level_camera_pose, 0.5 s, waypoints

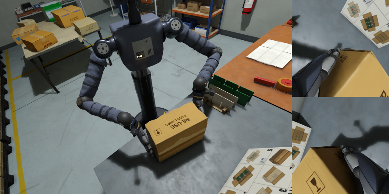R -41 737 396, 89 42 19, -26 79 -55, 30, tips 55 104 74, 26 143 97, 4 154 101, -17 145 97, -39 120 88. L 152 736 489, -70 43 -57, -60 -79 15, 29, tips 55 -104 74, 27 -143 97, 5 -153 102, -18 -145 97, -40 -123 85. Base. Camera 862, -11 71 70, 99 15 0
R490684349589542519474579445030t500500500i500500500m500500500r500500500l500500500 L538684372430543443440421515029t500500500i500500500m500500500r500500500l500500500 B500500500

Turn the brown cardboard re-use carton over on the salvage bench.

R494682343575546548448586498029i500499500r500499500l499502497 L540682365416546472466414461029i500499500m500500501
